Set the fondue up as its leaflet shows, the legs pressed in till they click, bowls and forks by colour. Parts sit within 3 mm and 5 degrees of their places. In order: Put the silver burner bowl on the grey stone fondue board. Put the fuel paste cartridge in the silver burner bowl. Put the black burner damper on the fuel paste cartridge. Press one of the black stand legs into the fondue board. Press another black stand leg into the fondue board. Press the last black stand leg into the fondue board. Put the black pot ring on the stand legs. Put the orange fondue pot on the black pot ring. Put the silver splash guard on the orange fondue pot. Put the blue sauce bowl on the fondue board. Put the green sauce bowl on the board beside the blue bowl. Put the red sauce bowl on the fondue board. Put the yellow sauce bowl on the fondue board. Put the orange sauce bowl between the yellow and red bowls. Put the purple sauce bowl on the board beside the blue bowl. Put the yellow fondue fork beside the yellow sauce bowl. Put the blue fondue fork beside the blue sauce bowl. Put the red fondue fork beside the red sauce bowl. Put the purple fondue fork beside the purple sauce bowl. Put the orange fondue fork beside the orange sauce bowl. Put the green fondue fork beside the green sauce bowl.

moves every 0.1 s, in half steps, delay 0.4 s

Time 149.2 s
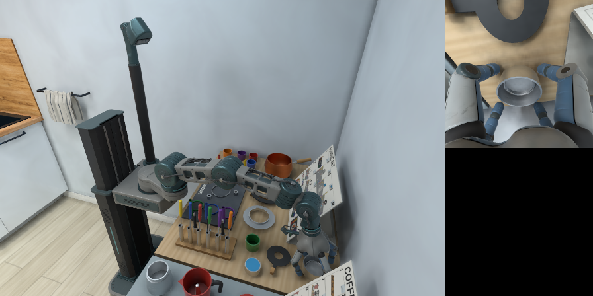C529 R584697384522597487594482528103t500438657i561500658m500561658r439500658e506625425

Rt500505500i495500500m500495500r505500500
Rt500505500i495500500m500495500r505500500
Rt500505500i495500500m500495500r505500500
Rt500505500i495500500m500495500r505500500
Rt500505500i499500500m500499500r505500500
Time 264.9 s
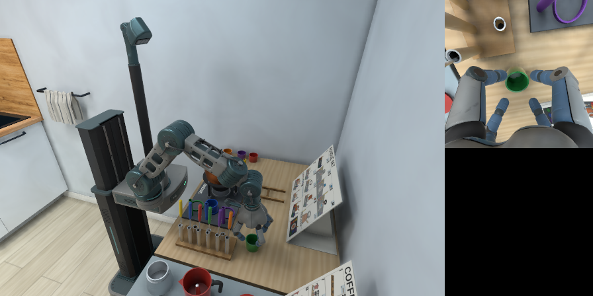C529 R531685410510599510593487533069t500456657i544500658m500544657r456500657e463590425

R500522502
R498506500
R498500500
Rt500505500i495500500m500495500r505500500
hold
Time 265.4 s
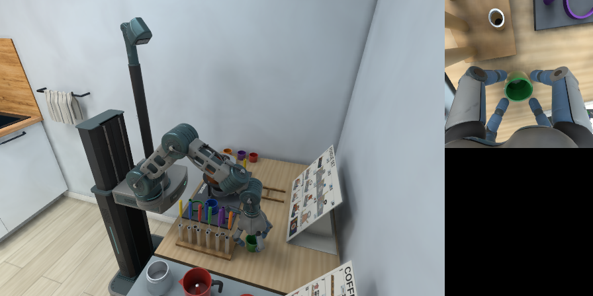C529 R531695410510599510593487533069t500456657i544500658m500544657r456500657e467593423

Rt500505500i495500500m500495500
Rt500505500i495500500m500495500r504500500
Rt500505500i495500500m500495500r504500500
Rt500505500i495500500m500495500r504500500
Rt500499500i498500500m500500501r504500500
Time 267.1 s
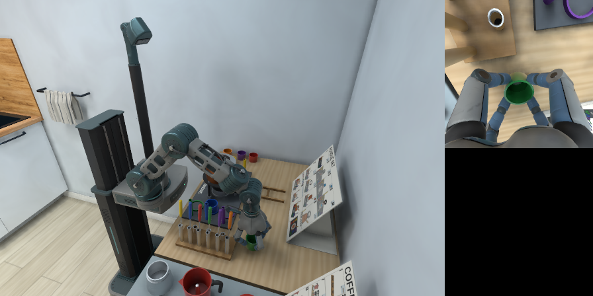C529 R531690410510599510593487533051t500465657i535500657m500535657r465500657e465591424

R461448539500502500500
R450458544
R437464554499502504500
R429470562497500505500
R423476565497500505500
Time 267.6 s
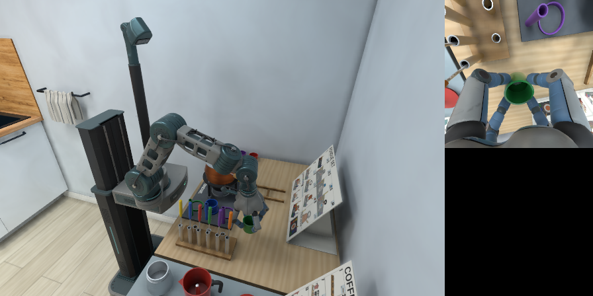C529 R525673417511599509594487533051t500465657i535500657m500535657r465500657e453584430

R420482567497502505500
R418490566
R418496568
R416504568502502500500
R418512566504502499500
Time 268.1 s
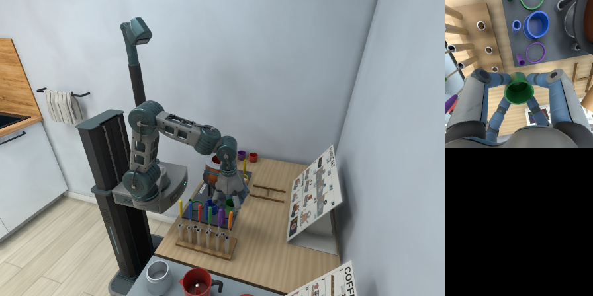C529 R506665433508599506594490531051t500465657i535500657m500535657r465500657e433577438

R423518561507500497500
R429524556507500497500
R438536550e458500495
R450548542502500500500e483494502
R460560534e502494511
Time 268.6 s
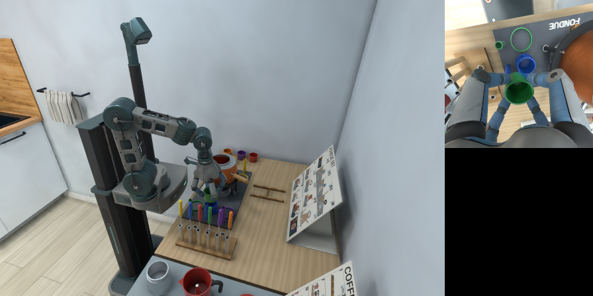C529 R484667451510599507595488530051t500465657i535500657m500535657r465500657e411576439

R470568526502502500500e517496518
R480564516e526498522
R488552510e526500520
R497528503
R500508500
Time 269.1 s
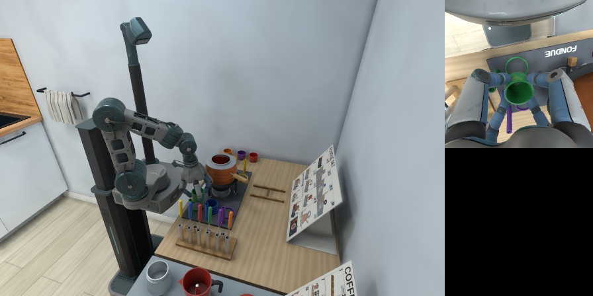C529 R471681461511599508595487529051t500465657i535500657m500535657r465500657e407576440

R500500500
hold
hold
R500504500
R500508500
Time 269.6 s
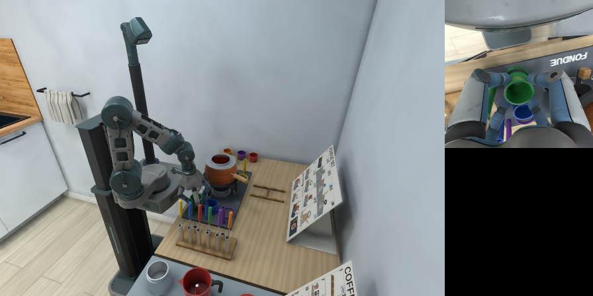C529 R470688463511599509595487529051t500465657i535500657m500535657r465500657e411576443

R500510502
R500510502
R498510500e504504509
R498510500e502504511
R500508500e505504507
R502508500
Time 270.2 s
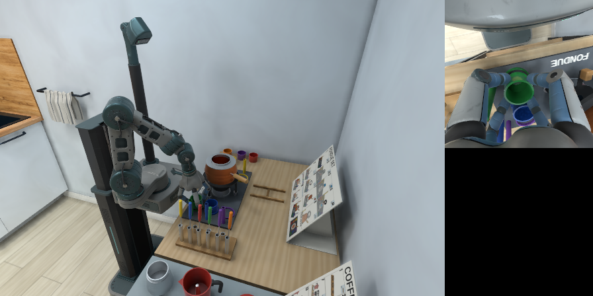C529 R470690463511599509595487529051t500465657i535500657m500535657r465500657e413576443

hold
R500500500
R500500500
hold
hold
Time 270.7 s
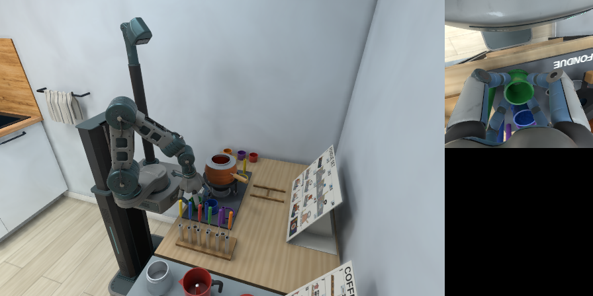C529 R470692463511599509595487529051t500465657i535500657m500535657r465500657e413576445

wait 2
Rt500509497i487499496m500486495r513499495
Rt500504499i494500498m500494498r506500498
Rt500499500i501500500m500501500r499500500
Rt500497500i503500500m500503500r497500500
Rt500495500i504500500m500504500r496500500
Rt500494500i506500500m500505500r494500500
Rr496500500
hold
R500498500
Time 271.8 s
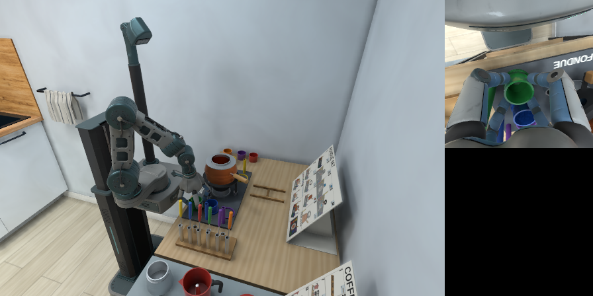C529 R470692463511599509595487529056t500463657i537500657m500538657r462500657e413576445

hold
hold
R500478500
R500452500t500499500i502500500m500502500r498500500
R500428500
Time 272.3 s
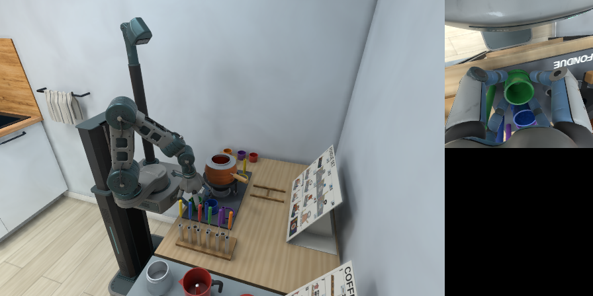C529 R470692463511599509595487529066t500457657i542500657m500542657r458500657e413576445

R504414499500498502500t500499500
R508406502494498509500
R511404506489496514500
R514410513488496516500
R517416516489498514500
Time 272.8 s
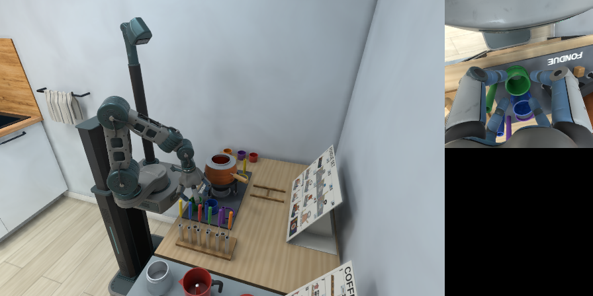C529 R470680463511599509595487529068t500457657i544500657m500543657r456500657e403576442

R520422521492498509500
R525430528497496503500
R527442535
R530452539
R535464544500498500500
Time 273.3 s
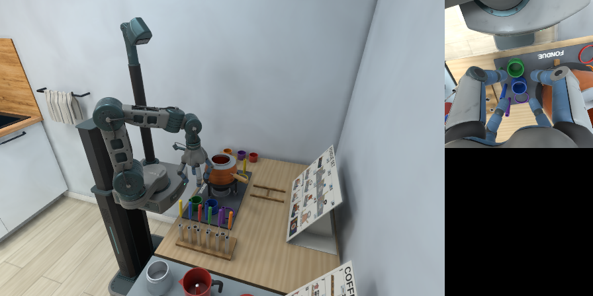C529 R473656465501600501595499532069t500456657i544500657m500544657r456500657e407576439

R538474549500496500500e562500507
R541484558
R547492565500496500500
R551500575500496500500
R558506582500496500500
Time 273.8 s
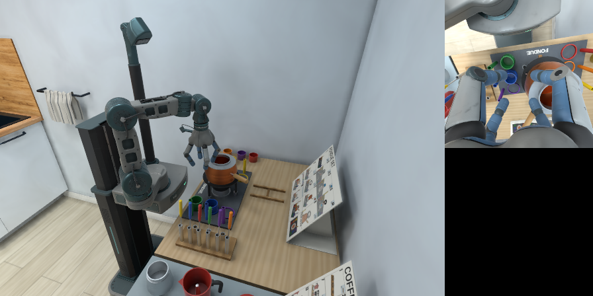C529 R481642475500600500594500534069t500456657i544500657m500544657r456500657e419576440

R561512587
R561516587500496498500
R559520586500496498500
R559522586500496498500
R559526586500496498500
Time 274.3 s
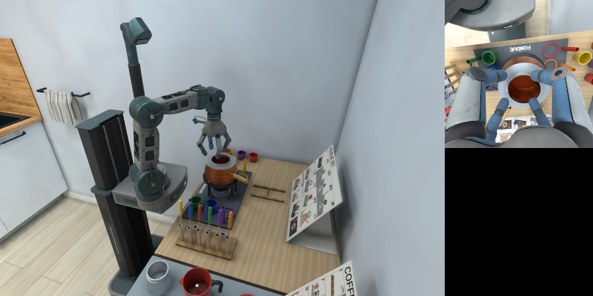C529 R495641495499600500593501537069t500456657i544500657m500544657r456500657e441577451

R558528584502496498500
R558530584502496498500e567538568
R558532582500496498500
R558536584500496498500
R558538584503496497500
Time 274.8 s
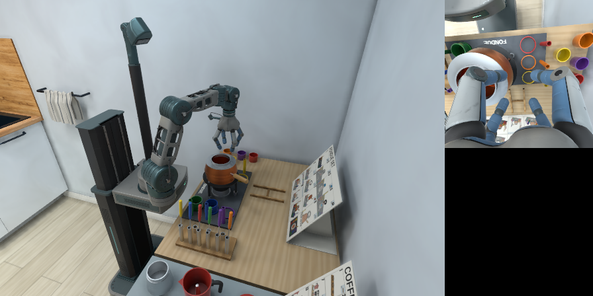C529 R511647518499600499591501541069t500456657i544500657m500544657r456500657e462583469

R556540580509496496500
R556540580513496495500
R557544576515496497500
R555548575516496499500
R554556571514496501500
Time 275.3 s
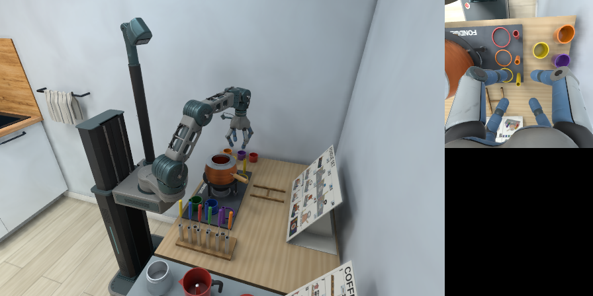C529 R526656541500600500590500544069t500456657i544500657m500544657r456500657e480594488

R552564564510498502500
R545568555
R540568543504500501500
R529558529
R521546517
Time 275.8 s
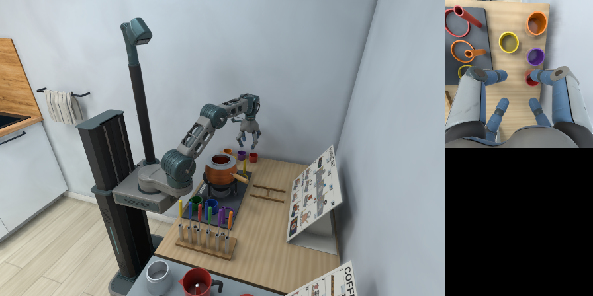C529 R540670561500599511588495547069t500456657i544500657m500544657r456500657e495604502

R511524506
R504508499
hold
hold
R500520500e502518498
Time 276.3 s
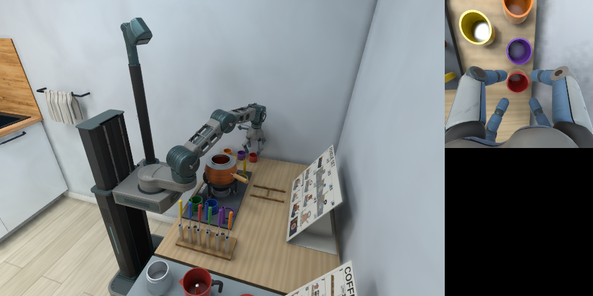C529 R548685570498599513588496547069t500456657i544500657m500544657r456500657e501613510

R500542498e502526498
R500550498
R500540500
R500522502
hold
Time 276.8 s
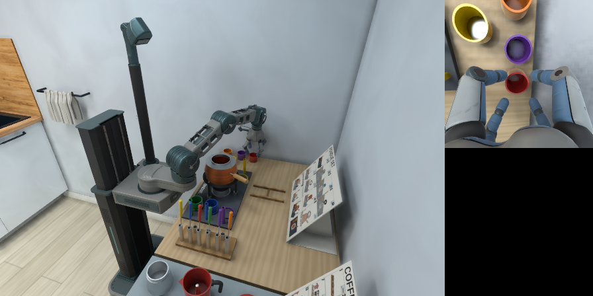C529 R549688570499599513588495547069t500456657i544500657m500544657r456500657e502616509

hold
Rt500505500i495500500m500495500r504500500
R498500500
Ri495500500m500495500r504500500
Rt500505500i495500500m500495500r504500500
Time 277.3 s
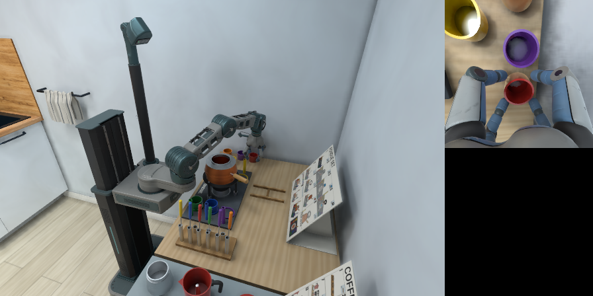C529 R549695570499599514588495547069t500456657i544500657m500544657r456500657e502618510

Ri495500500m500495500r504500500
Rt500505500i495500500m500495500r504500500
Rt500499500i495500500m500499500r504500500
Rt500499500i501500500r504500500
Rt500504499i495500498m500494498r504500499
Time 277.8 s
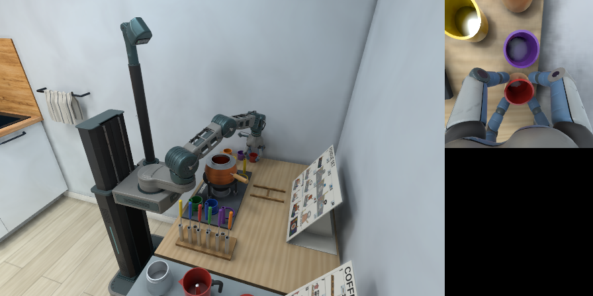C529 R549695570499599514588495547054t500464657i537500657m500537658r462500657e502618510

Rt500509498i488500496m500487496r510500497
Rt500512496i483500494m500483494r515500494
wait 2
R498476498500498500500r514500495
R495448493500496500500
R486426487500494500500
R480418479500490500500
R472418469500488500500
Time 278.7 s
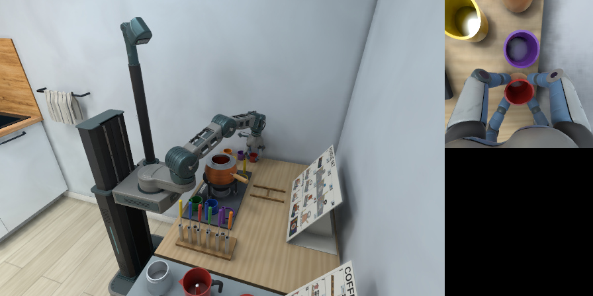C529 R548694570499599513588495547051t500465657i535500657m500535657r465500657e501617509

R463424461498488500500
R456438456498488500500e468464456
R451454451498488502500
R443468441496488501500
R432476434494486499500
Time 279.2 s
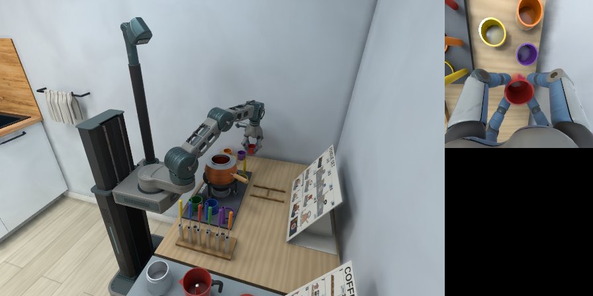C529 R542673564499599513584494555051t500465657i535500657m500535657r465500657e496605502

R422484434494486501500
R417492437495486503500
R415504441497486503500
R408510441502484502500
R409516448505486503500
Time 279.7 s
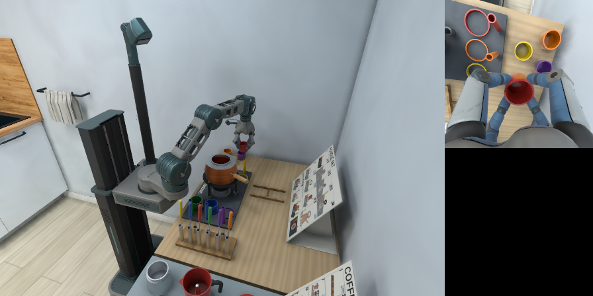C529 R526665548498600510576495564051t500465657i535500657m500535657r465500657e482597487

R414524455507486506500e431480450
R426534466503488505500
R438544472502488502500
R457562482500490502500e483488492
R473572490500494502500e503494505
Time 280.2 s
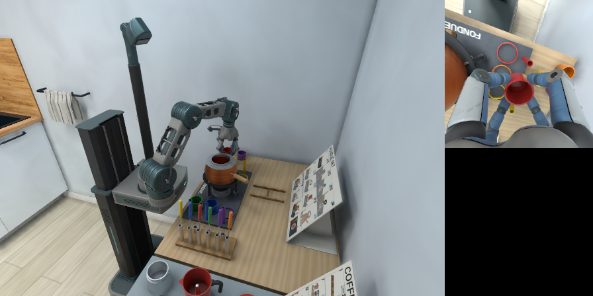C529 R502668534495599512567494574051t500465657i535500657m500535657r465500657e461589472

R487566495e510504512
R492552498e510508512
R496530499
hold
hold
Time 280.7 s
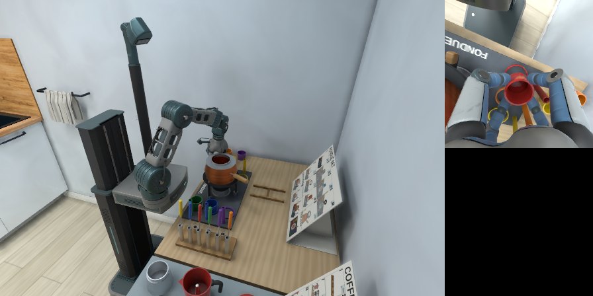C529 R492684529493599512562495578051t500465657i535500657m500535657r465500657e456588471

hold
hold
R500500500
R500504500
R500508502
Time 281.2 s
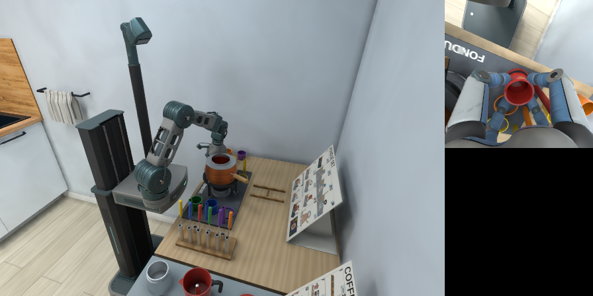C529 R491688529493599512562495578051t500465657i535500657m500535657r465500657e457589472

R500510502i485501495m499484494r514501495
R500510500i485501495m499484494r514501495
R500510498i485501495m499484494r514501495e506496501
R500510500i485501495m499484495r514501496e509494504
R500510502i485501495m499484495r514501496
R500508500i485501495m499484494r514501495
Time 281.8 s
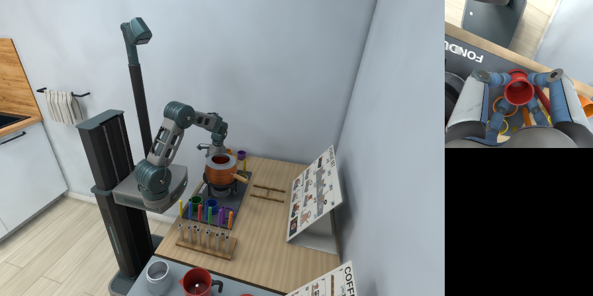C529 R491690530493599512562495578051t500465657i535500657m500535657r465500657e458589473

Ri485501495m499484494r514501495
R500504500i485502495m499484494r514502495
Ri485502495m499484494r514502495
R500500500i484502495m499484495r514502496
Ri485502495m499484495r514502496
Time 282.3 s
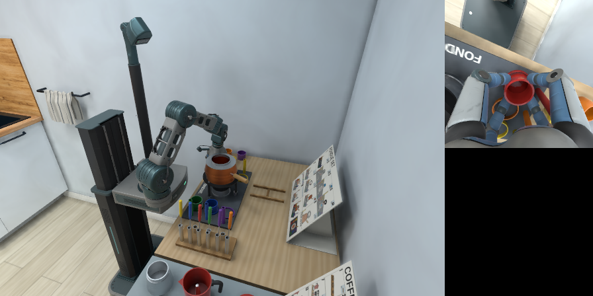C529 R491692530493599512562495578051t500465657i535500657m500535657r465500657e459589473

R500500500i485502495m499484495r514502496
Ri485502495m499484494r514502495
Ri485502495m499484494r514502495
Ri485502495m499484494r514502495
Rt500506498i490501497m499489497r509501497
Rt500501499i498500499m500498499r502500499
Rt500499500i502500500m500502500r498500500
Rt500497500i504500500m500504500r496500500
Rt500494500i506500500m500506500r494500500
Rt500493500m500506500r494500500
Rt500496500m500504500r497500500
hold
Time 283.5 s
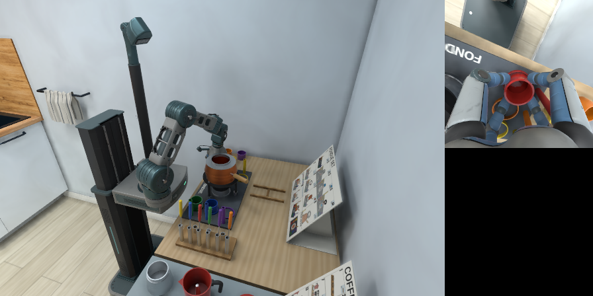C529 R491692530493599512562495578055t500463657i538500657m500537657r463500657e459589473

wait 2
R500480500
R502460500t500499500i502500500m500501500r498500500
R510450502
R521450509
R535444520498498500500
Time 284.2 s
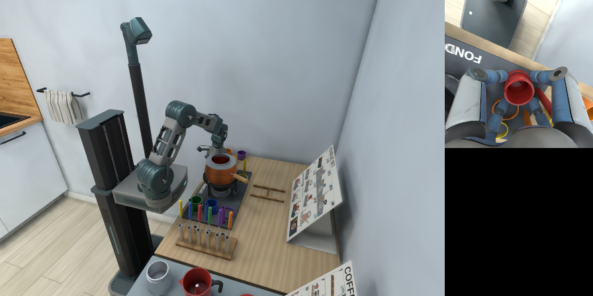C529 R491692530493599512562495578066t500457657i542500657m500543657r458500657e459588473

R542442532497498497500
R542450542493494494500
R540462550490490492500
R540480560488490491500
R539496564488488491500
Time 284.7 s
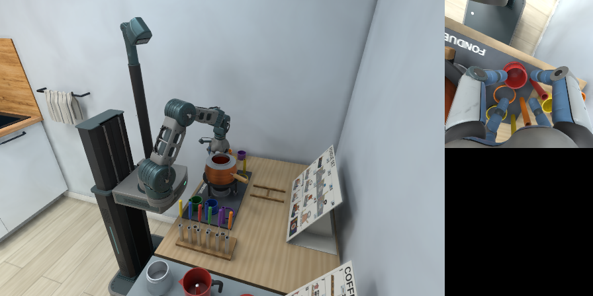C529 R497677533494599511561495579068t500456657i544500657m500544658r456500657e461586473

R539516566486488489500
R535532565486488489500
R526548561486488489500
R518556551486488489500e510542578
R508552537490490490500e505534562
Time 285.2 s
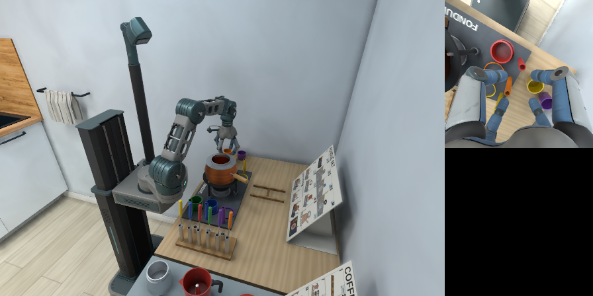C529 R508671547500600501554499584068t500456657i544500657m500544658r456500657e471591489

R503542523493494492500
R502524509
R500510502
hold
R500500500
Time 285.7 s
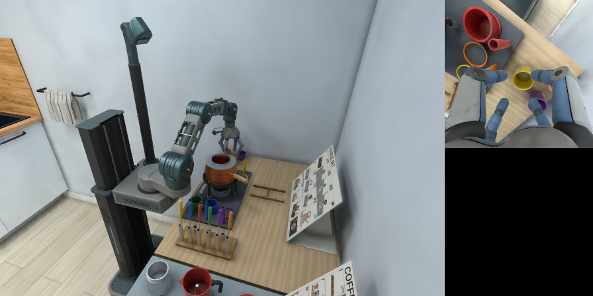C529 R513683560508599490545505589068t500456657i544500657m500544658r456500657e474600507

R500502500
R500522500
R500542500
R500546500
R500540500
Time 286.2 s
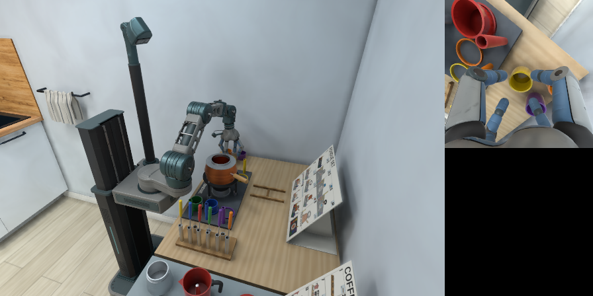C529 R514686561509599490545505589068t500456657i544500657m500544658r456500657e474601508

R500522500
hold
hold
Rt500504500i495500500m500495500r504500500
R500500500
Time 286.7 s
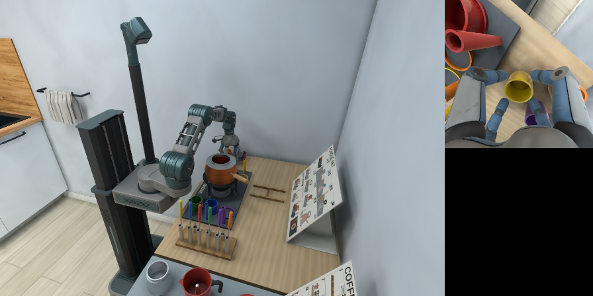C529 R514695561509599489545505589068t500456657i544500657m500544658r456500657e475604509

Rt500504500i495500500m500495500r504500500
Rt500504500i495500500m500495500r504500500
Rt500504500i495500500m500495500r504500500
Rt500504500i495500500m500495500r504500500
Rt500499500i499500500m500500499r504500500
Rt500501500i496500499m500496499r503500500
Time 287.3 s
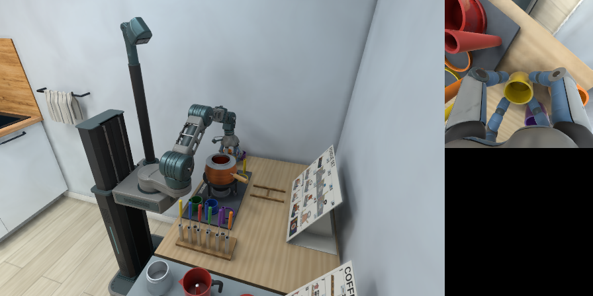C529 R514695561509599490545505589058t500461657i539500657m500538657r460500657e475604509

Rt500506499i490500497m500490497r508500498
Rt500510497i485500495m500484495r513500495
Rt500510496i484500494m500484494r515500494
Rr514500495
Rt500509497
Rm500485495
hold
R500496498
